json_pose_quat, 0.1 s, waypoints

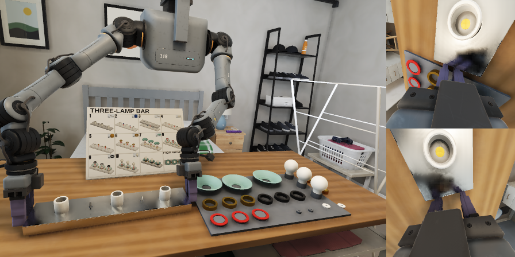R 521 -549 28, 17 -2 -98, 98 -3 17, 44. L 546 -66 26, 34 0 -94, -94 1 -34, 14. Base. Camera 1157 -330 446, -90 37 -26, 36 93 8
{"right": {"position": [0.521, -0.549, 0.028], "rotation": [0.068, 0.715, 0.693, 0.054], "gripper": 0.044}, "left": {"position": [0.546, -0.066, 0.026], "rotation": [0.121, -0.691, 0.702, -0.121], "gripper": 0.014}, "base": [0.000, 0.000, 0.000]}

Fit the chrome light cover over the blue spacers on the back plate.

{"right": {"position": [0.522, -0.552, 0.053], "rotation": [0.064, 0.718, 0.691, 0.059]}, "left": {"position": [0.545, -0.061, 0.052], "rotation": [0.118, -0.689, 0.704, -0.127]}}
